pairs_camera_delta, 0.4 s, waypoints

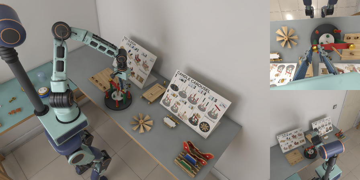R -80 -11 1328, 0 69 72, -83 -40 38, 24. Base. Camera 1148, 0 -69 -73

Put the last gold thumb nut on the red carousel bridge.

position x=+0 y=-1 z=+1 grip=+12 | base forward=+0 left=+0 turn_left=+0.0
